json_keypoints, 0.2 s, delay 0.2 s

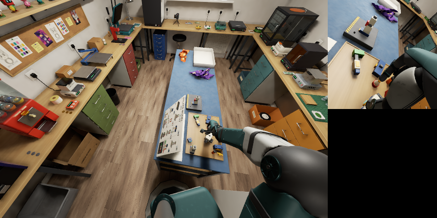R 324 489 972, -7 6 -100, 61 80 1, 26, tips 15 19 124, 15 75 126, 7 43 74. Base. Head 77 55. Camera -44 244 1684, 13 56 -82, 98 -22 0
{"arm": {"points": [332.3, 481.1, 1091.7, 310.5, 470.6, 972.0, 338.1, 506.8, 972.5], "thumb": [15.3, 18.8, 124.2], "index": [15.2, 75.2, 125.6], "middle": [6.6, 43.5, 74.1]}, "base": [0.0, 0.0, 0.000], "head": [1.349, 0.960]}

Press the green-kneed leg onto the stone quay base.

{"arm": {"points": [244.0, 425.9, 1098.9, 227.9, 408.8, 979.0, 249.7, 449.0, 979.1], "thumb": [15.4, 18.5, 124.2], "index": [15.3, 75.2, 125.6], "middle": [6.6, 43.5, 74.2]}}
